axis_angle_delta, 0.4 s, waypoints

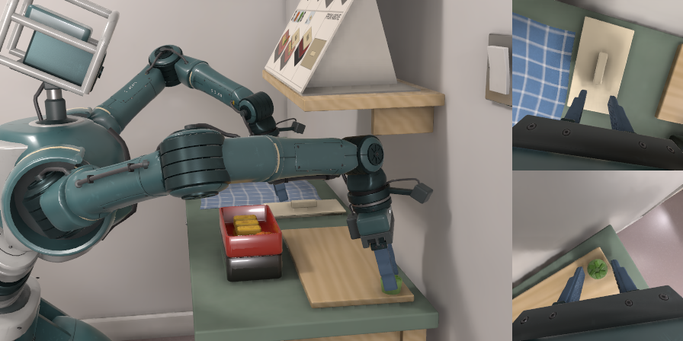R 574 -329 840, 23 -9 -97, -38 -92 0, 49. L 494 162 850, 25 -1 -97, -5 -100 0, 39. Base. Camera 193 -1305 1281, 16 96 -24, 99 -17 -2

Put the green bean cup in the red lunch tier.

right position: 0.0 0.0 -0.5
left position: 0.0 0.0 0.0
base: 0.0 0.0 0.0
